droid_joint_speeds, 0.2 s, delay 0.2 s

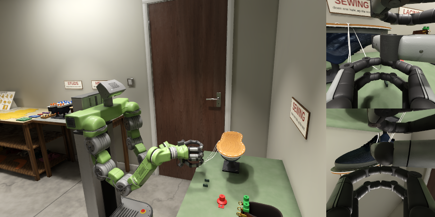R joints 5 10 47 87 74 -77 -96, 671 -71 979, 76 65 0, -65 76 0, 0, tips 18 -7 130, 18 7 131, -18 7 131, -18 -7 131. L joints -30 -2 52 80 -7 -49 117, 673 -74 900, 96 -29 -1, -29 -96 -1, 0, tips 18 6 130, 18 -6 130, -18 -6 130, -18 5 130. Torso joints 397. Base. Camera 890 -1037 1444, -40 89 -24, 92 40 -5

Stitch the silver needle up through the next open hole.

[0.00, 0.00, 0.00, 0.00, 0.00, 0.00, 0.00, 0.91, 0.000, -0.024, 0.000, 0.000, 0.025, 0.000, 0.000, 0.029, -0.005, 0.000, -0.024, -0.005, 0.00, 0.00, 0.00, 0.00, 0.00, 0.00, 0.00, 1.00, 0.000, 0.000, 0.000, 0.000, 0.000, 0.000, 0.000, 0.000, 0.000, 0.000, 0.000, 0.000, 0.000, 0.000, 0.000, 0.00]
